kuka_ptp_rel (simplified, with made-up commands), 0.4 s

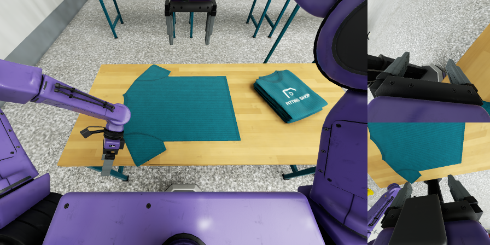R joints 148 -10 29 56 29 -112 67, 531 -17 1264, 0 0 -100, 0 -100 0, 94. L joints 130 27 12 123 -20 -89 -2, 246 311 930, -71 32 -63, 69 47 -55, 94. Torso joints 790. Base. Head 0 60. Camera 117 0 1489, 50 0 -87, 0 -100 0

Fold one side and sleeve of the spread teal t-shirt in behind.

R: PTP_REL {A1 0.03, A2 0.03, A3 -0.05, A4 0.38, A5 -0.23, A6 0.49, A7 -0.26}
L: PTP_REL {A1 -14.78, A2 20.32, A3 19.31, A4 7.08, A5 -30.21, A6 1.98, A7 5.55}
SET_torso({t1 1.8})
